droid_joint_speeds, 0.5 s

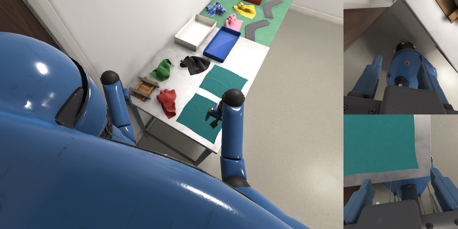R joints -28 15 100 0 -115 28, 461 -13 154, 0 0 -100, 0 -100 0, 94. L joints 47 1 109 0 -110 -11, 323 477 109, 0 0 -100, 59 -81 0, 60. Torso joints 806. Base. Head 30 64. Camera 84 31 861, 38 22 -90, 50 -87 0

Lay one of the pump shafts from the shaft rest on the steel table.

[0.00, 0.00, 0.00, 0.00, 0.00, 0.00, 0.00, -0.16, 0.19, -0.24, -0.01, 0.05, 0.75, 0.44, 0.000, 0.000, 0.000, 0.000, 0.00, 0.00]
